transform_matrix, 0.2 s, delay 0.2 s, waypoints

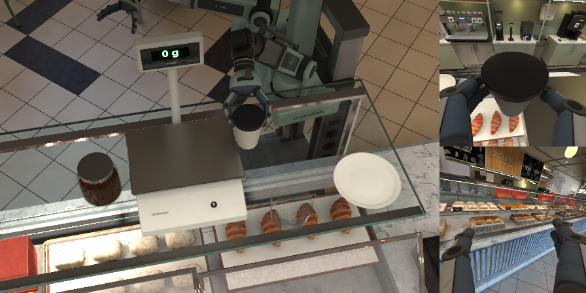R 658 -201 1251, 62 78 -7, 78 -59 21, 126, tips 0 -75 146, 12 74 147, -12 74 147. L 405 647 1529, 20 89 -41, 97 -23 0, 71, tips 0 46 145, 12 -44 147, -12 -41 147. Camera 765 1555 2711, -17 -57 -80, -96 29 0
right matrix: -0.126 0.777 0.617 0.658 0.186 -0.592 0.784 -0.201 0.975 0.213 -0.070 1.251; gripper: 0.126; thumb: 0.000 -0.075 0.146; index: 0.012 0.074 0.147; middle: -0.012 0.074 0.147
left matrix: 0.095 0.974 0.205 0.405 0.395 -0.225 0.891 0.647 0.914 -0.003 -0.406 1.529; gripper: 0.071; thumb: 0.000 0.046 0.145; index: 0.012 -0.044 0.147; middle: -0.012 -0.041 0.147

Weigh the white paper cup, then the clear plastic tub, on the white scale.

left matrix: 0.165 0.917 0.364 0.493 0.371 -0.399 0.838 0.630 0.914 -0.003 -0.406 1.519; gripper: 0.056; thumb: 0.000 0.037 0.145; index: 0.012 -0.037 0.146; middle: -0.012 -0.034 0.147
